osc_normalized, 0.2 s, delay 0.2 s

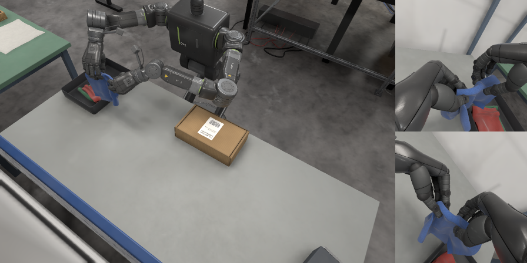R 559 -148 1093, 0 0 -100, 93 37 0, 15, tips 16 35 123, 20 65 125, 4 67 125, -13 68 123, -29 67 111. L 559 -99 1075, -3 -85 -53, -100 4 0, 0, tips 14 -36 125, 21 -51 126, 2 -49 126, -12 -47 121, -27 -49 110. Base. Camera 1081 671 1883, -51 -31 -80, -55 83 3

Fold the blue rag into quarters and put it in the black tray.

[0.000, 0.000, 0.000, 0.000, 0.000, 0.000, -0.07, 0.001, 0.006, 0.003, 0.000, 0.000, 0.000, 0.000, 0.000, 0.000, -0.003, 0.017, -0.001, 0.004, 0.009, -0.002, 0.000, 0.000, 0.000, 0.000, 0.000, 0.000, 1.00, 0.000, 0.000, 0.000, 0.000, 0.000, 0.000, 0.000, 0.000, 0.000, 0.000, 0.000, 0.000, 0.000, 0.000, 0.000, 0.000, 0.000, 0.000]
